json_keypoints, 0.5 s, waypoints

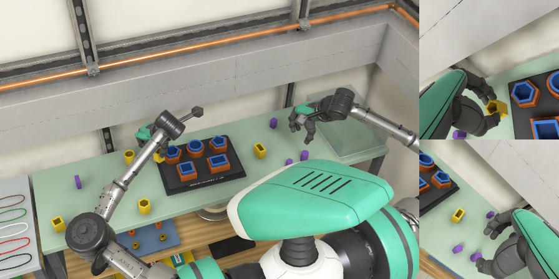R 503 -243 977, -1 0 -100, 100 10 -1, 41, tips 15 19 124, 23 75 125, 6 75 126, -10 41 66, -21 39 60. L 633 151 929, 0 0 -100, -96 -29 0, 20, tips 15 -28 124, 24 -63 126, 7 -63 126, -10 -43 56, -22 -42 51. Base. Camera -303 346 1975, 64 -24 -73, -36 -93 0
{"right": {"points": [503.9, -243.2, 1096.9, 472.8, -246.0, 977.0, 533.4, -240.1, 976.7], "thumb": [15.1, 19.0, 124.4], "index": [23.4, 74.9, 125.4], "middle": [6.0, 74.9, 125.6], "ring": [-9.8, 40.7, 66.0], "little": [-21.1, 39.5, 59.5]}, "left": {"points": [633.3, 151.6, 1048.5, 614.0, 145.4, 928.6, 652.4, 156.8, 928.5], "thumb": [15.2, -27.8, 124.3], "index": [23.6, -63.2, 125.6], "middle": [6.6, -62.7, 125.7], "ring": [-9.8, -43.3, 55.7], "little": [-22.0, -41.7, 51.2]}, "base": [0.0, 0.0, 0.000]}

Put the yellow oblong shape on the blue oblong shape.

{"right": {"points": [537.5, -215.3, 1105.3, 510.8, -229.2, 985.5, 562.0, -201.5, 985.0], "thumb": [15.1, 20.1, 124.0], "index": [23.3, 73.9, 126.0], "middle": [6.0, 73.7, 124.8], "ring": [-9.9, 39.7, 66.1], "little": [-21.1, 38.5, 59.7]}, "left": {"points": [633.7, 145.9, 1053.1, 621.4, 142.3, 933.2, 645.8, 148.8, 933.1], "thumb": [18.2, -55.9, 114.2], "index": [21.1, -48.2, 120.5], "middle": [5.8, -47.7, 119.4], "ring": [-9.9, -43.6, 55.5], "little": [-21.3, -40.8, 52.0]}, "base": [-0.2, 0.4, 0.000]}
